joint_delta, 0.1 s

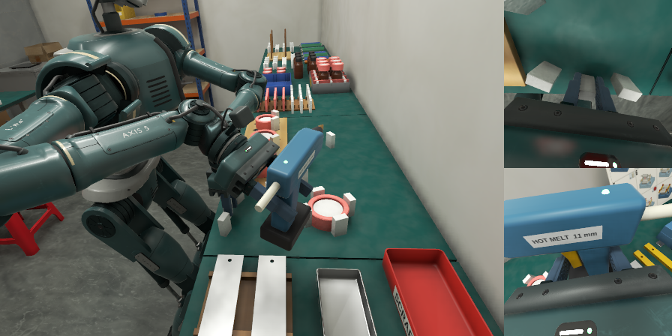R joints 112 85 -117 140 27 -78 -92, 450 -379 224, 79 -36 -50, -41 -91 1, 58. L joints 71 -13 -95 88 -108 88 -89, 288 -162 30, 0 -1 -100, -20 -98 1, 24. Torso joints 371. Base. Camera 438 -745 513, -12 84 -52, 99 9 -8

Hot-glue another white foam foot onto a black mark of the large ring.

R501501501501501499500498 L530501531522528529511499
